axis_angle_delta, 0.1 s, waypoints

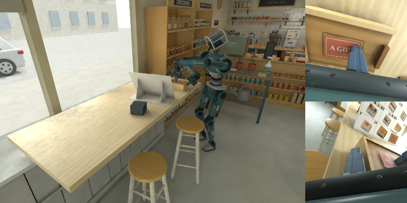R 474 223 1085, 83 53 -20, 51 -54 67, 0. L 574 132 1102, 0 0 -100, 68 -74 0, 0. Base. Camera 1299 1860 1739, -23 -87 -43, -97 26 -1

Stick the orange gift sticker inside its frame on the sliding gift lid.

right position: 0.3 -0.2 -0.1; gripper: 0.0
left position: 0.0 0.0 -0.6; rotation: -0.12 -0.43 0.90 0.5
base: 0.0 0.0 0.0
